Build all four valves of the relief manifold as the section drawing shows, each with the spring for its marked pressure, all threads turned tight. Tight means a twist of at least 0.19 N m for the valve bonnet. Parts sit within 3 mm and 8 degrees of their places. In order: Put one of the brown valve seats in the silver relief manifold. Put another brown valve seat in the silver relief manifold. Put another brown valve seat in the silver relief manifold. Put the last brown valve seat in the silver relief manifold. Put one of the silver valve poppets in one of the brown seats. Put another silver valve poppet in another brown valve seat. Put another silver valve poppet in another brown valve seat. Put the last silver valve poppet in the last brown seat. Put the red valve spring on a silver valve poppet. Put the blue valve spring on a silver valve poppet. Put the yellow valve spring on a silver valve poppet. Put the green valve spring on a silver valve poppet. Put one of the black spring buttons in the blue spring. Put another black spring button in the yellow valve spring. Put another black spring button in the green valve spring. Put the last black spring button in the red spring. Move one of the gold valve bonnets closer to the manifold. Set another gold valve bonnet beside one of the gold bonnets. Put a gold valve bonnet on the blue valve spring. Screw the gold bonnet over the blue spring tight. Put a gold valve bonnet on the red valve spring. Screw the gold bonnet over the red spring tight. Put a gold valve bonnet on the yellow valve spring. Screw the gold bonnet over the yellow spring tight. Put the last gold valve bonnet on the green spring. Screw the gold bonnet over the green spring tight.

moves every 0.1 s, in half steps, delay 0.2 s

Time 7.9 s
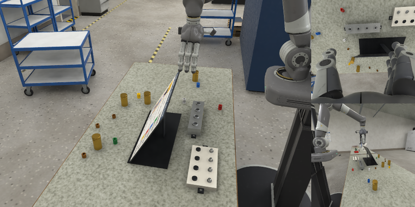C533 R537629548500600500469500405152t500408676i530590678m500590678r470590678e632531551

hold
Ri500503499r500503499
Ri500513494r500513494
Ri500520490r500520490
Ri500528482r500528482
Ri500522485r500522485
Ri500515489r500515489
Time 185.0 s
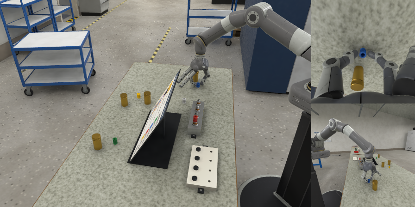C533 R563708639500600500403500476027t500473675i530625657m500523678r470624657e617585576

Rt500505500m500495500
Rt500501499m500499499
Rt500504499i500498502m500494498r500498501
R500500500t500506498i500494505m500490496r500493505
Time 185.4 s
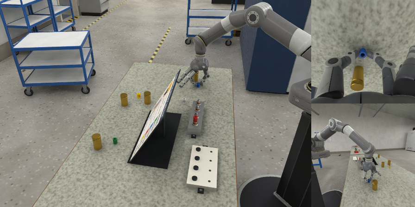C533 R563708639500600500403500476019t500477676i530625657m500519678r470624657e617585576

Rt500508497i500493506m500487495r500493506
Ri500493506r500492506
R501494498t500508497i500492506r500492506
R500486496i500492506r500492506
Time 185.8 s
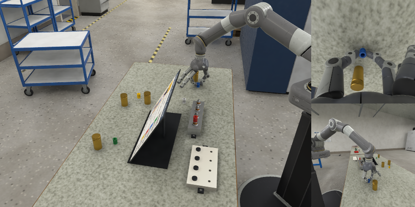C533 R563708639500600500403500476016t500478676i530620661m500518678r470619661e617586576

R497480482i500492506r500492505
R493476461i500492505r500492505
R490470438i500492505r500492505
R489466417i500495503r500492505
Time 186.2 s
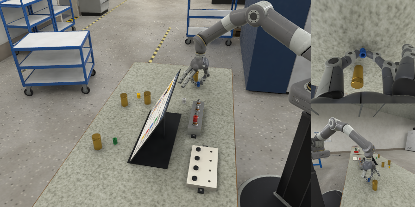C533 R563706638500600500403500476016t500479676i530613667m500517678r470611667e618583575

R489464405500502500500i500495503r500492504
R485466403i500495502r500493503
R485466403
R487468404i500497501r500497502
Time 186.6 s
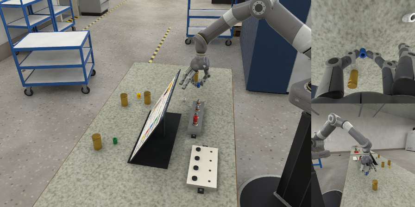C533 R561699623500600500403500476016t500479676i530605672m500517678r470602673e618571565

R487468404i500495502r500498501
R486466401
R484466400498502499500
R485468403
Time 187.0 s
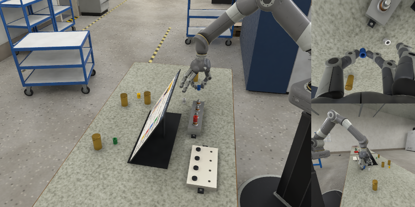C533 R557691599499600500403499477016t500479676i530599674m500517678r470596676e619560552

R489474417
R490480434
R492488454
R495494469
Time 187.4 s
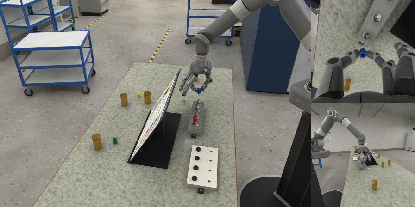C533 R555684578499600500402499478016t500479676i530596676m500517678r470595676e621552540

R498498480
R499498490
R500500496
hold
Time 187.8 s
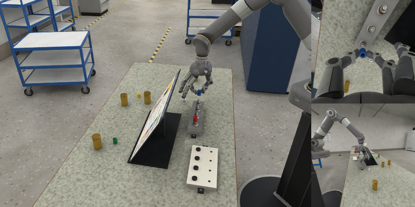C533 R553683570500600500402500478016t500479676i530596676m500517678r470595676e622550536

hold
hold
R500506500
R499512497
R499518497
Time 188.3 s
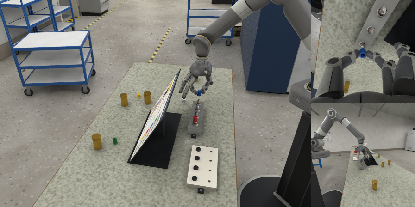C533 R553683569500600499402500478016t500479676i530596676m500517678r470595676e622550536

R501522498501500503500
R500520500
R500514500
R500512500
